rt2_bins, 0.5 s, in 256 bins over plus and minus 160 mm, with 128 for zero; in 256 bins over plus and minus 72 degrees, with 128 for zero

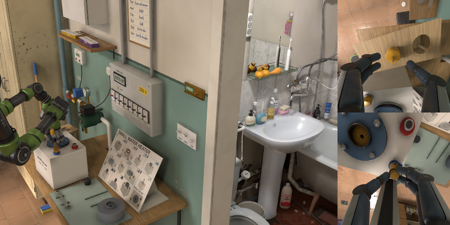R 483 6 270, 1 0 -100, 23 -97 1, 13, tips 0 -16 146, 12 15 147, -12 14 147. L 650 322 227, 0 0 -100, 92 -40 0, 56, tips 0 37 145, 12 -36 147, -12 -36 146. Base. Camera -408 -1610 1207, 68 62 -40, 67 -74 1

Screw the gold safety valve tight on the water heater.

0 129 127 128 127 128 55 255 128 134 126 128 124 126 128 123 125 128 128 128 128 128 128 141 128 128 128 128 128 128 128 128 128 128 128 128
